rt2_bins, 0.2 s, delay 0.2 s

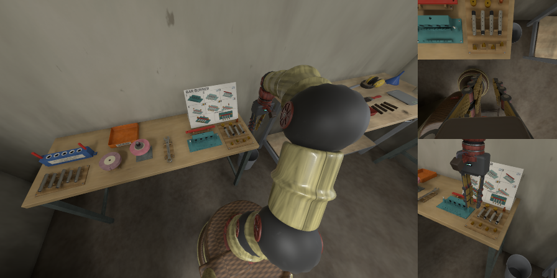R 459 -281 260, -1 0 -100, -4 -100 0, 27. Camera 46 161 841, 58 -23 -78, -36 -93 0

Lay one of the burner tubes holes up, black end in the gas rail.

0 166 137 102 127 128 127 203
